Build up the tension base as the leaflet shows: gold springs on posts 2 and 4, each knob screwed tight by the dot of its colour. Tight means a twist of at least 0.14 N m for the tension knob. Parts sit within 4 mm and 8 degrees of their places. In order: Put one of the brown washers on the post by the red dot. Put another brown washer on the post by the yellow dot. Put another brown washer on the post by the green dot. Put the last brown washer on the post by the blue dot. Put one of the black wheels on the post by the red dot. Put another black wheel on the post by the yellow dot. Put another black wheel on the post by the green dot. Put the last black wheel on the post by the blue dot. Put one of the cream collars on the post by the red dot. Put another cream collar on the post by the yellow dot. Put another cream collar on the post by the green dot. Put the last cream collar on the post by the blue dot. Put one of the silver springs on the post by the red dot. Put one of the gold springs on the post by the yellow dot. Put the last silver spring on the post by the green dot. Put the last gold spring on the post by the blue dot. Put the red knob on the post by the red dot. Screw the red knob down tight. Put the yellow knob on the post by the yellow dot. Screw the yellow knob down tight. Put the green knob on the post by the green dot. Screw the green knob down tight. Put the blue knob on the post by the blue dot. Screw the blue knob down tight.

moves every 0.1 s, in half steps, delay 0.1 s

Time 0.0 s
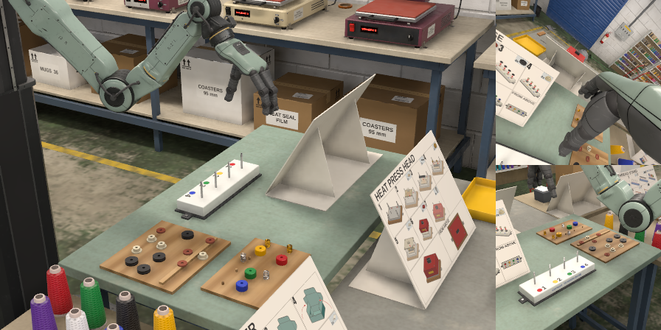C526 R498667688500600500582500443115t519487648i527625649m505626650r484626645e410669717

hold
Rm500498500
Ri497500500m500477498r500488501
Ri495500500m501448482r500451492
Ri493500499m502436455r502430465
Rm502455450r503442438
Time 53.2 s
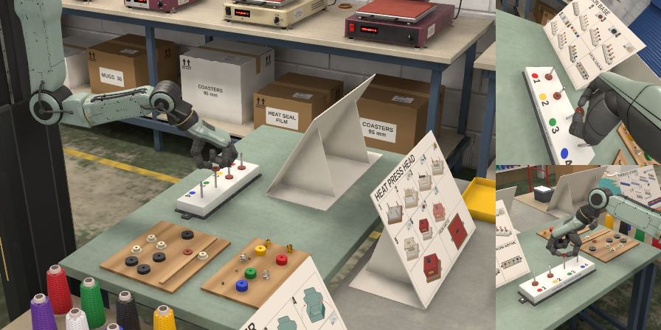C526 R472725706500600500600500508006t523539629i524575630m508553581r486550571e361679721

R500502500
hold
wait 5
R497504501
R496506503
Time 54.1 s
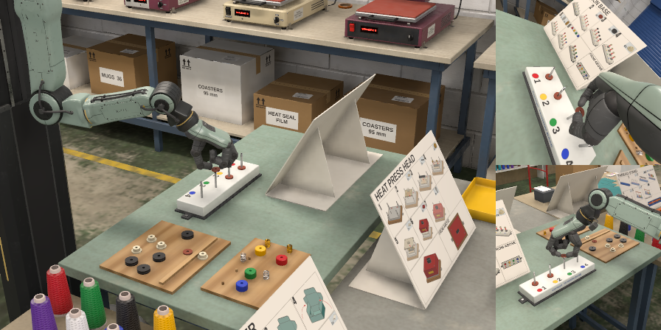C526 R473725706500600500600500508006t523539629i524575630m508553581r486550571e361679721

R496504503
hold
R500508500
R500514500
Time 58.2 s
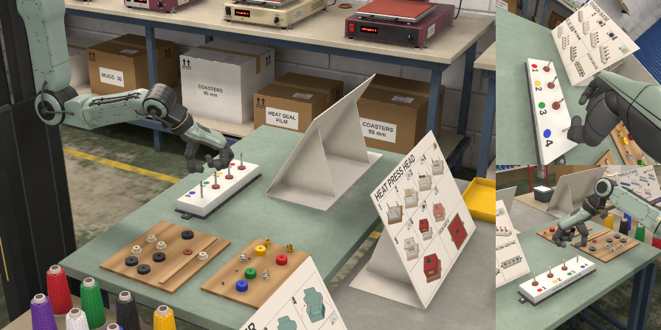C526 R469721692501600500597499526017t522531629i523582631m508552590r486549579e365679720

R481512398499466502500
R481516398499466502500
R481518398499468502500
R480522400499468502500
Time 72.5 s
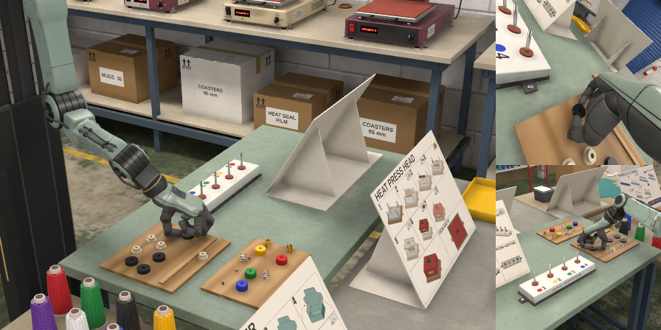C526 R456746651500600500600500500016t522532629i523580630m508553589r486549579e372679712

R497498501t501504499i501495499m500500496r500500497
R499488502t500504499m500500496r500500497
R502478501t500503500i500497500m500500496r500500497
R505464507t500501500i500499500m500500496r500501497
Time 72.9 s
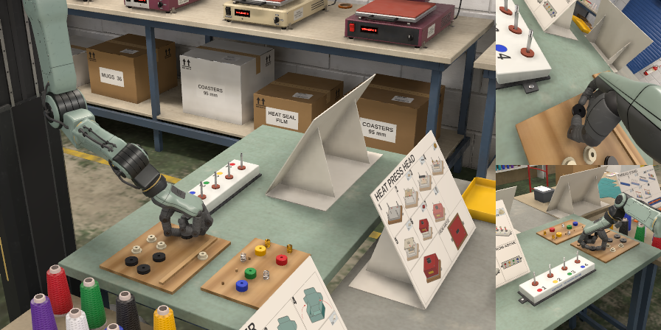C526 R455745651500600500600500500014t523533628i523579630m508552584r486549574e372679712

R508452520m500501498
R516446542i500498499
R527446566t500502499
R534454583i501497499
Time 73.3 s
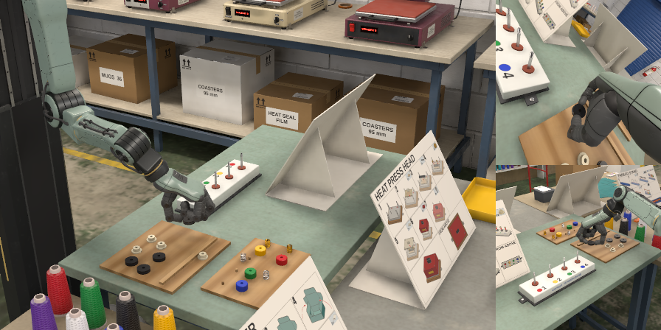C526 R458735656500600500600500500014t523533629i523579630m508553580r486550572e370679715

R537462594t500503499i501496499m500500499r500501499
R540470597m500501498r500501498
R540474597t500504498i500495498m500501497r500501497
R540478597m500501497
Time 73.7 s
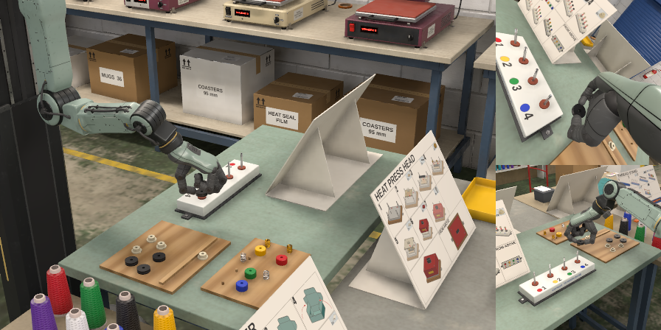C526 R466727675499600499600501500014t523533629i524579630m508553579r486551571e366679720

R542482598t500505498i501495498r500501498
R542486601
R542488601
R541492600
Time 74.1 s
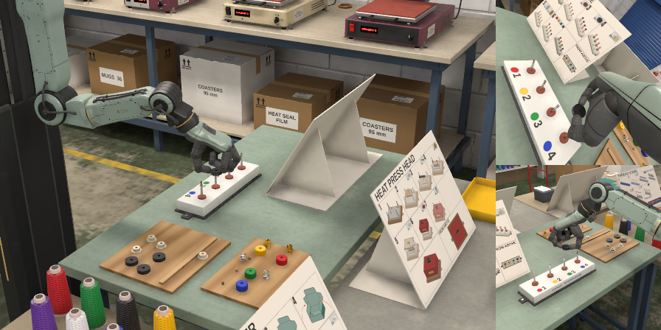C526 R475722697499600499600501500014t523533628i523579630m508554577r486552568e365679720

R541494600
R539498594
R537500589
R532504577
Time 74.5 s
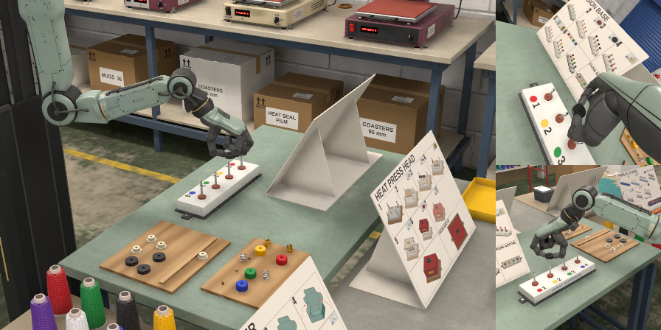C526 R484721719499600499600501500014t522533628i524579630m508554576r486552568e370679720

R526506563
R518512543
R511514526
R504512513t500504499m500500499
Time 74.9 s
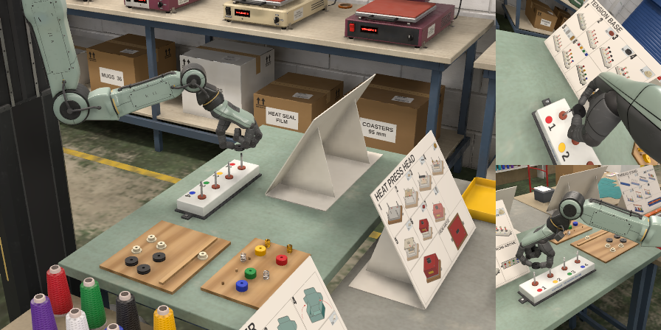C526 R490723734499600499600501500014t522533628i524579630m508554576r486552568e375679721

Rt500502499i500497499m501500500
R500502500m500499502r500499502
Rt500502499m500499504r500498503
Rm500499504r500498504
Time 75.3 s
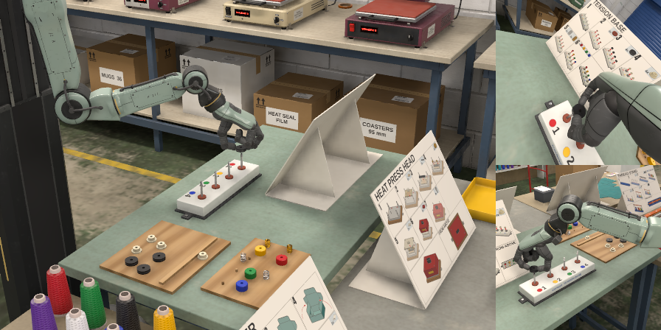C526 R490724735500600500600500500014t522533629i523579630m508554577r486552568e376679721

hold
hold
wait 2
R500506500
R501512498
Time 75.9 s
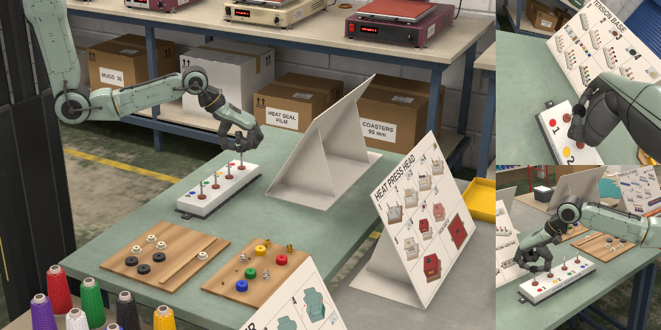C526 R490724735500600500600500500014t522533629i523579630m508553581r486550572e376679721

R501518498
R500518500
R500510500
hold
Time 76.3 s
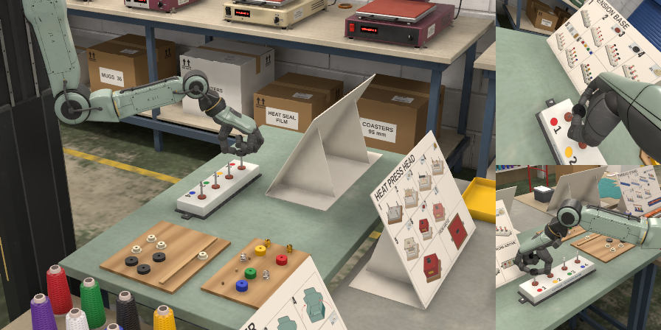C526 R490728735499600500600501500014t522533629i523579630m508553581r486550572e376679721

hold
R500512500
R500528500m500500501r500500501
R500538500
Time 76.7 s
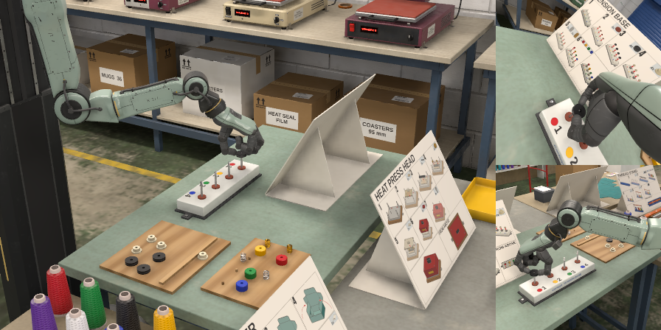C526 R491729735500600500600500500014t522533629i523579630m508553581r486550572e375679721

R500540500
R498530499m500500501
R498518499t500501500r500500501
R500508500i500498500m500500502
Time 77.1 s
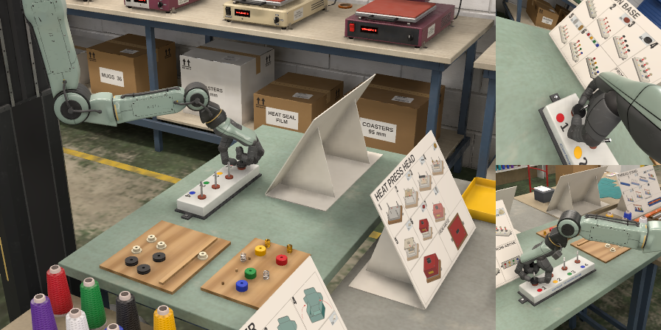C526 R490737735499600500600501500014t523533629i523579630m508553582r486550573e375679721

Rr500500501
Rm500500502r500500501
hold
Rt500501499
Rt500501500i500499500
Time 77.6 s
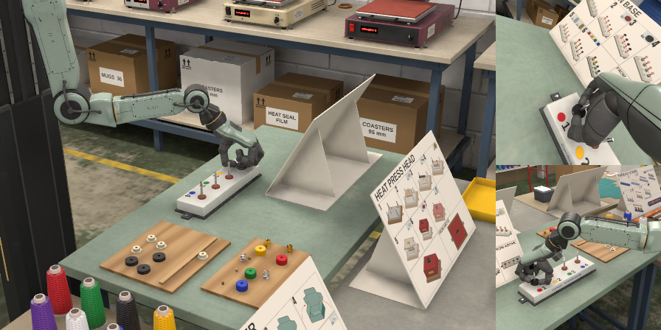C526 R491738735500600500600500500014t523533629i523579631m508553584r486550574e375679721

Rt500499500i500501500m500500499r500500499
hold
Rt500499500i500501500
Rt500499500i500501500
Rt500496501i499504500
Rt500494500i499507500m500500502r500500502
Rm500500504r500499504
Ri500502499m500500505r500499505
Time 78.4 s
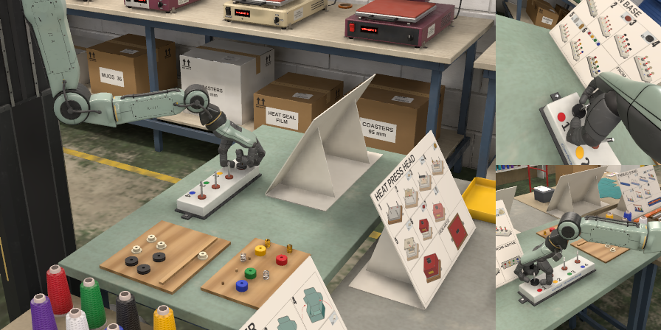C526 R490738735500600500600500500024t522527629i522586631m508553585r486549575e375679721

hold
R500498500r500500502
R500496500
R500488500m500500501r500500501
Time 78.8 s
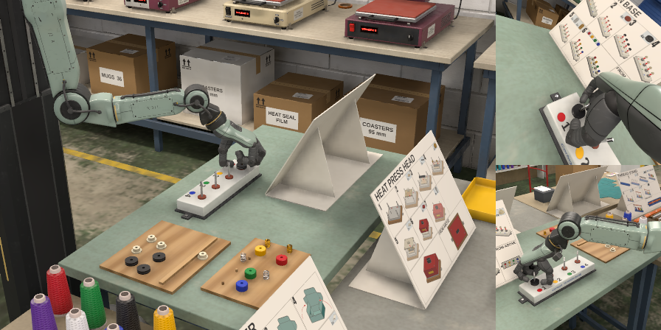C526 R491738735500600500600500500025t522525629i522587630m508553589r486549579e375679721

R500478500
R500462500
R497450496
R485446477
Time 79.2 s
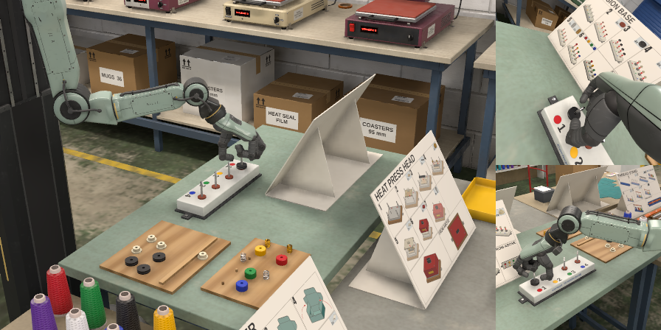C526 R490731735500600500600500500025t522525629i522587630m508553590r486549580e375679721

R471452451500502500500
R459470427500506500500
R449486411500506500500
R445494406500506500500
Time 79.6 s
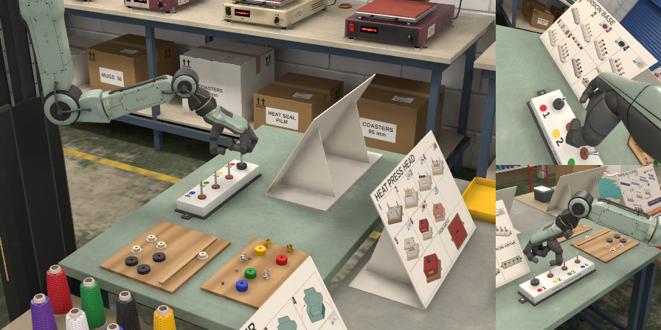C526 R483723723500600500600500497025t522525629i522587630m508553590r486549580e369679720

R445498406499506502500
R445502406499506502500
R445504406499508502500
R446506404499508502500
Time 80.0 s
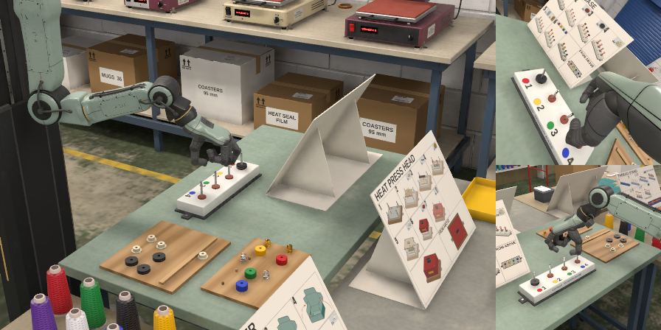C526 R471722702500600501600500493025t522525629i522587630m508553590r486549580e360679722

R446506404497506501500
R445506406497506501500
R445508406499508502500
R446510404499508502500
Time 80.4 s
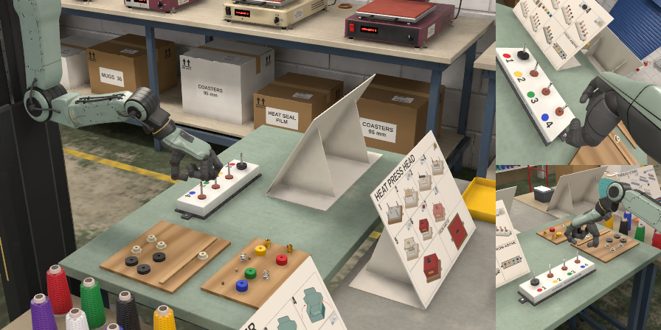C526 R459723682501600501599499488025t522525629i522587630m508553590r486549580e356679726

R446512404497506501500
R446512404496506503500
R445514406498506504500
R447516407499508502500
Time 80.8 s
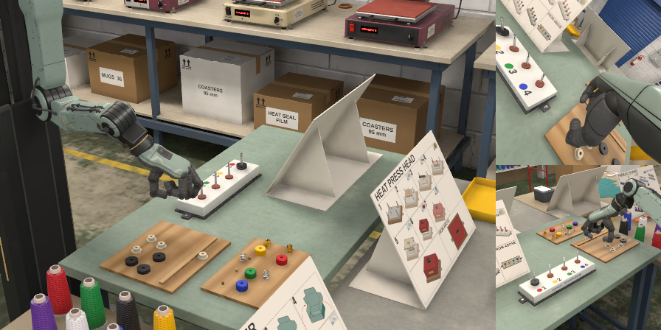C526 R447726661501600500599499484025t522525629i522587630m508553590r486549580e360679726

R448516405499508502500
R446520404499506502500
R447524407499506502500
R448526413499506502500
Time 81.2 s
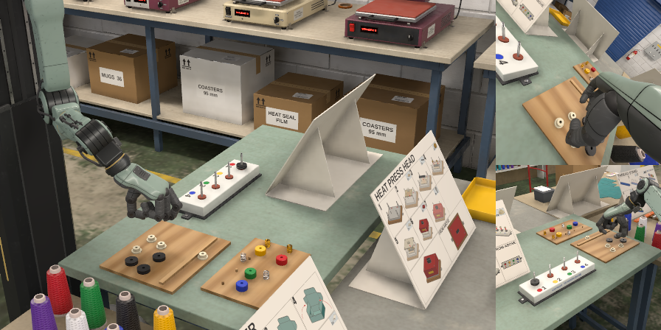C526 R435730641501600501598499479025t522525629i522587630m508553590r486549580e366679720

R452530419498506504500
R462532433
R472534450497504501500
R481532468
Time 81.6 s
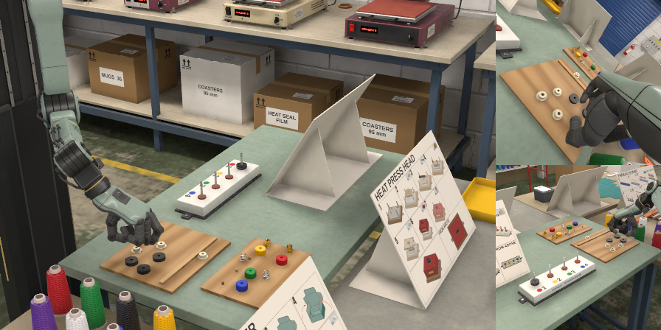C526 R425736625500600501597500476025t522525629i522587630m508553590r486549580e369679710

R490528484
R497518494
R500508500
R500502500
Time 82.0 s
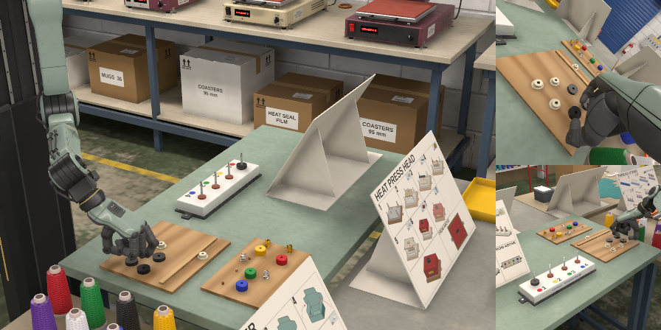C526 R423742621500600500597500475025t522525629i522587630m508553590r486549580e370678706

hold
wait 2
R500500500500508500500
R500500500500518500500
R501500503500524500500
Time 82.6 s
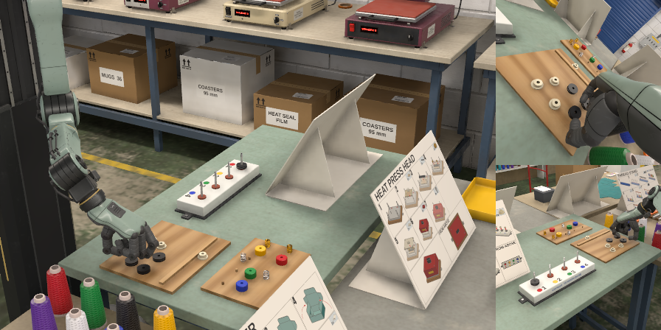C526 R423742621500600500596500472025t522525629i522587630m508553590r486549580e369678707

R501500503500528500500
R500500500500532500500
R499500502500534500500
R500500500498536499500
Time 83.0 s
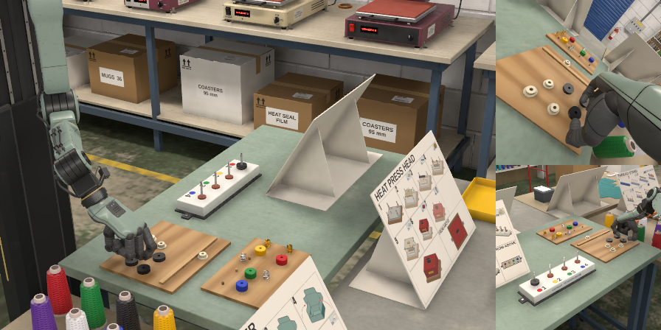C526 R423742621500600501588500452025t522525629i522587630m508553590r486549580e368679713

R499500502500536500500
R501500503500536500500
R499502502499536502500
R500502500499536502500
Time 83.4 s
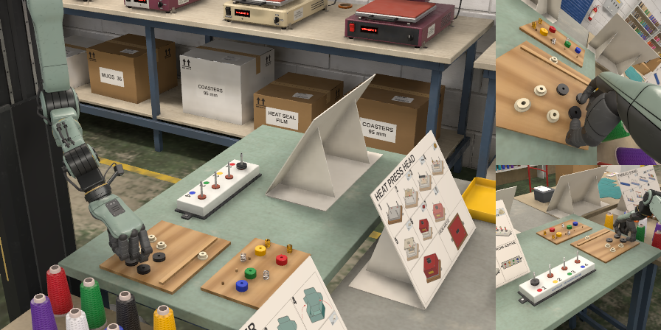C526 R423742622500600501571500430025t522525629i522587630m508553590r486549580e366679718

R502500501500536500500
R501500503500536500500
R499500502499534502500
R500500500497534501500
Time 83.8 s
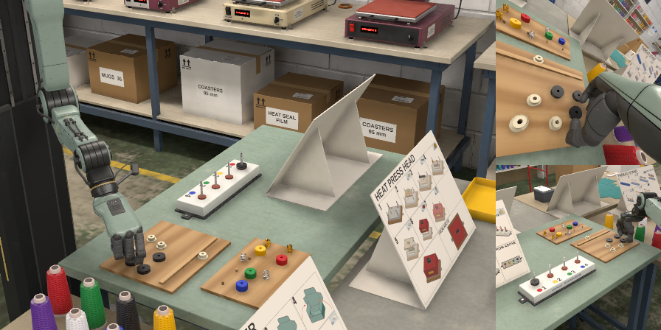C526 R423742622500600501549501413025t522525629i522587630m508553590r486549580e365679722

R500500500498536499500
R502502501500536500500
R502502501502536501500
R500500500500536500500
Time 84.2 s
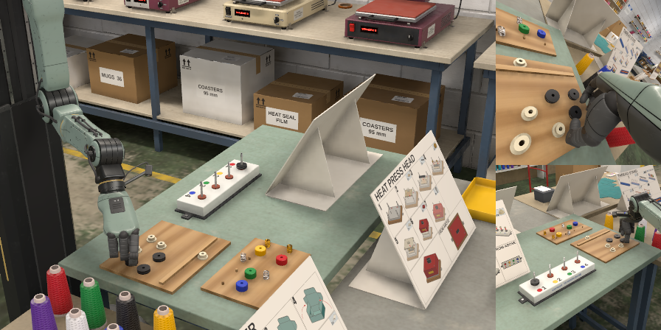C526 R423742622500600500524500403025t522525629i522587630m508553590r486549580e365679722

R500500500500536500500
R500500500500536500500
R500500500500536500500
R501502503500536500500
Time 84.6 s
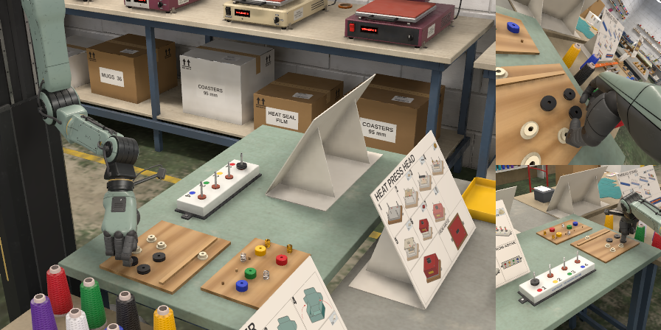C526 R423742622501600500496500400025t522525629i522587630m508553590r486549580e366679719

R502500501500536500500
R500500500501534503500
R500500500501534503500
R502502501502536501500
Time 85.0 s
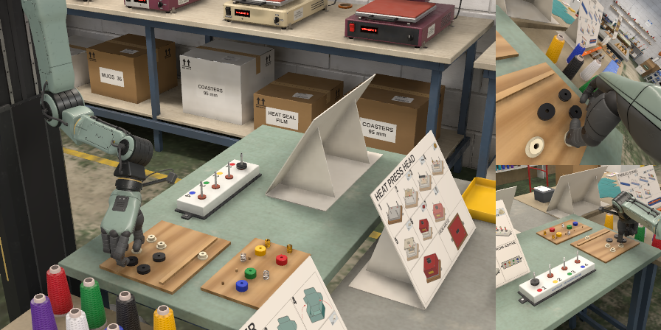C526 R423742622500600500468500405025t522525629i522587630m508553590r486549580e370679715

R500502500500536500500
R500502500500532500500
R500502500502526501500
R499508502502520501500
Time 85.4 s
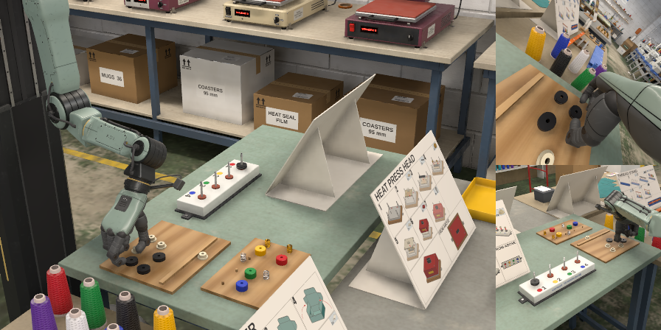C526 R423743622501600499444500417025t522525629i522587630m508553590r486549580e375678711

R500514500500512500500
R500516500500506500500
R500514500
hold
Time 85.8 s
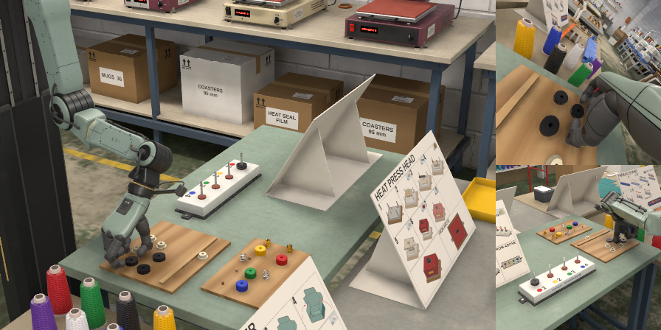C526 R423745622500600500436500424025t522525629i522587630m508553590r486549580e378678708

R502502501
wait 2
Rt500502500i500499501
Rt500505500i501496501
Rt500505500
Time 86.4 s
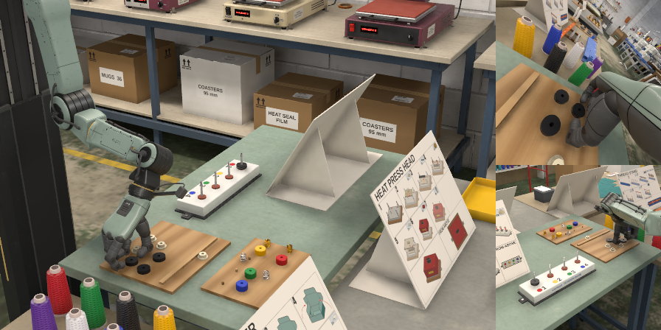C526 R423746622500600500435500424025t522525629i522587630m508553590r486549580e378678708

Ri501495500
Rt500502500i500495500
Rt500502500i500495500
Rt500502500i500495501
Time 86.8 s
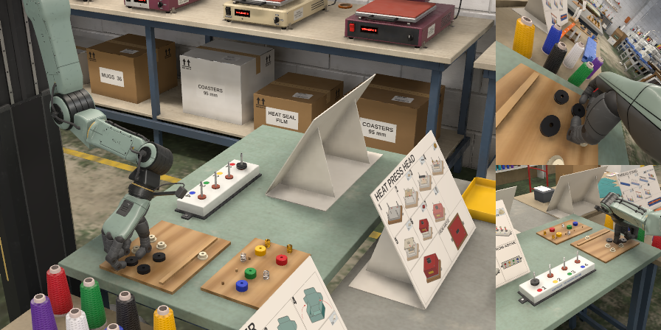C526 R423746622500600499435500424018t523530629i523583630m508553590r486549580e378678708

Rt500502500i501495501
Rt500499499i500499500
Rt500501498i500498498m500500498r500500498
Rt500504498i500496498m500499496r500500496
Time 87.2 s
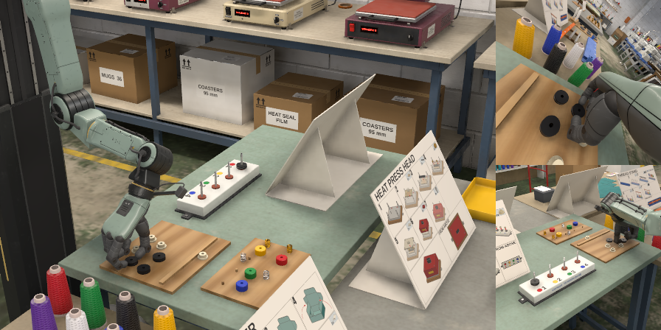C526 R423746622500600499435500424016t522531629i523580631m508553590r486549580e378678708

hold
Rt500504499i500495499m500500496r500500496
Ri501495499m500500496r500500497
R500498500m500500496r500500497
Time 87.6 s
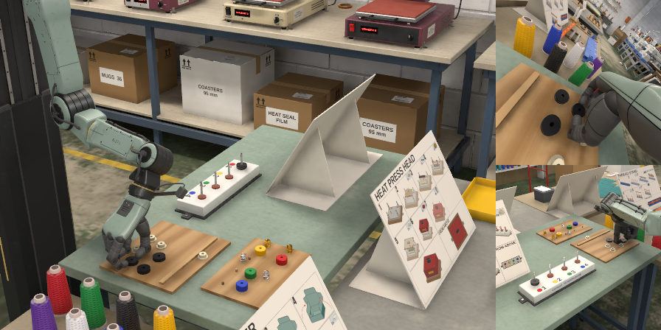C526 R423746622500600500436500424014t522532628i523579630m508552585r486549575e378678708

R500490500t501504499i501495499m500500496r500501497
R502480501500498500500m500500496r500501497
R506466510500494500500
R511456522502488501500m500501497r500501497
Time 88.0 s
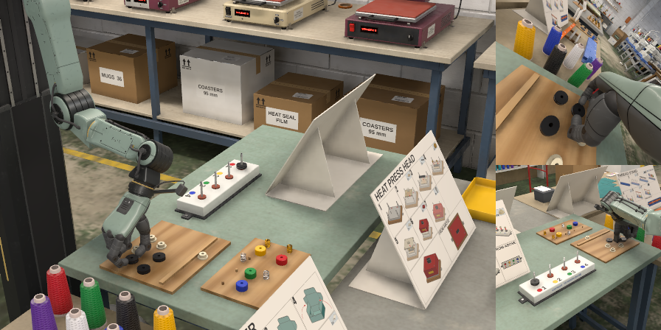C526 R423744622500600500436500423014t523533629i523579630m508552580r486550571e378678708

R519456537502478501500
R528462550500470500500
R534468560500466500500m500501498r500501499
R538472562500464500500
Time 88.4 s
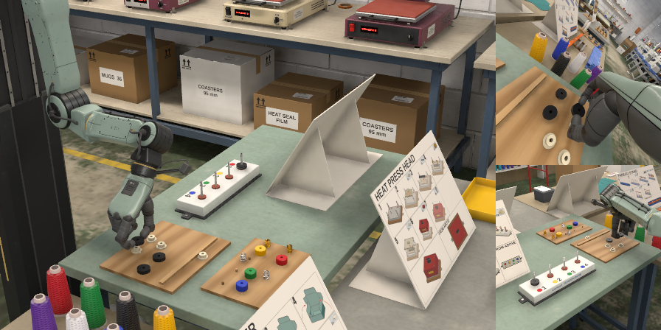C526 R428735630500600500449500414014t523533629i523579630m508553577r486551568e373679714

R539476563500462500500
R538480562503462499500
R537484564503462499500
R537484564501462498500
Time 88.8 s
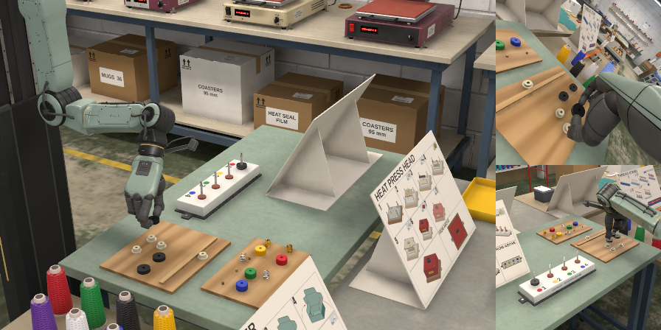C526 R436729644500600500475500403014t523533629i523579630m508554575r486551568e367679720

R537486564501464498500
R539486563503464499500
R539488563503462499500
R538490562501462498500
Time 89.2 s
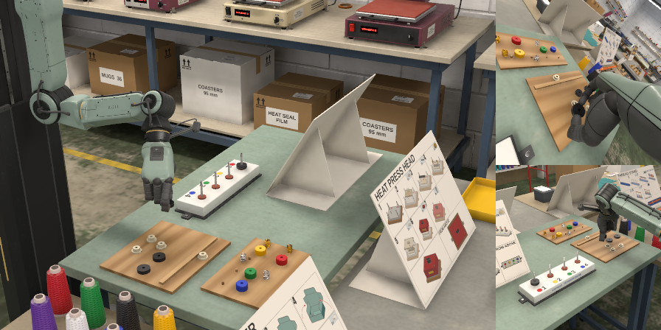C526 R444725658500600500503500400014t523533629i523579630m508554575r486551568e361679722

R537492564501462498500
R537490564503462499500
R538490562503462499500
R539492563503462499500
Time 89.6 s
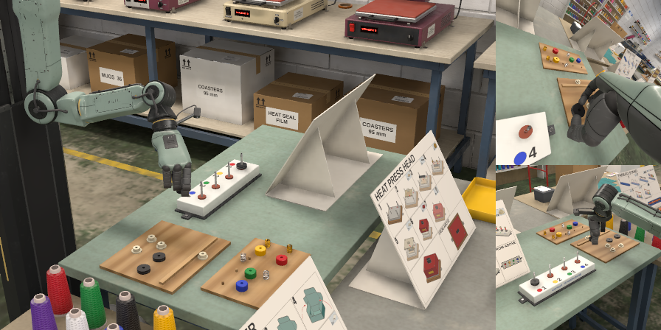C526 R452723672500600499531499405014t523533629i523579630m508554575r486551568e357679722

R539494563503462499500
R537494564503464499500
R537494564501464498500
R539496563501462498500
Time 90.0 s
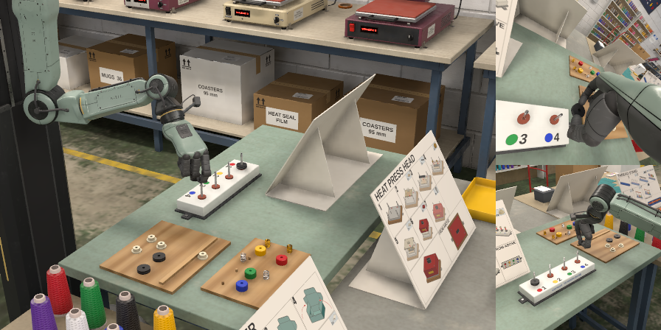C526 R460721686500600500556500417014t523533629i523579630m508554575r486551568e356679721

R539498563503462499500
R538498565502462501500
R539498563501462498500
R538500562503462499500
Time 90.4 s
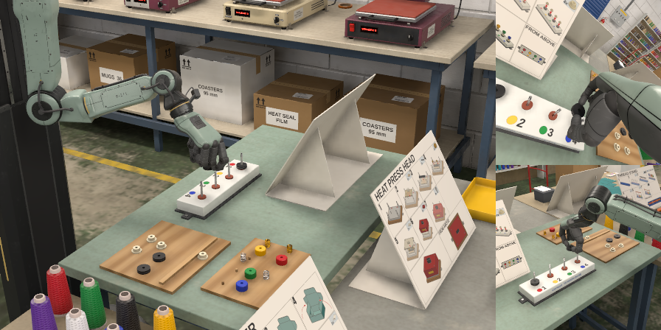C526 R469720700499600499578500437014t523533629i523579630m508554575r486551568e359679720

R536504561503464499500
R534506556503466499500
R530506547503472499500
R524510540501476498500
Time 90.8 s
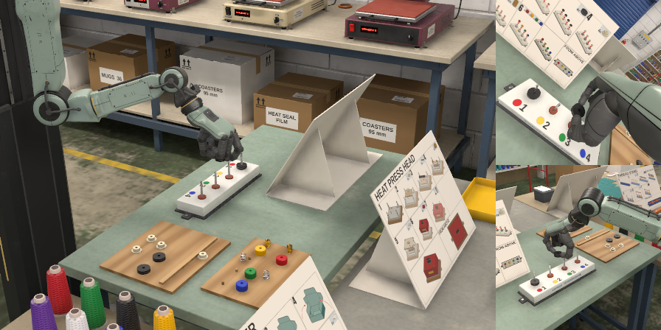C526 R477721713500600500592500460014t523533629i523579630m508554575r486551568e363679720

R518514530501482498500
R512516520502488501500
R506510510
R503506504
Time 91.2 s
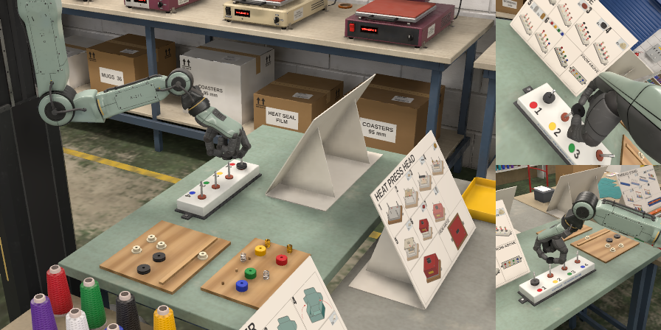C526 R481724720499600500596501474014t523533629i523579630m508554575r486551568e366679720

R500502500501500498500
hold
hold
hold
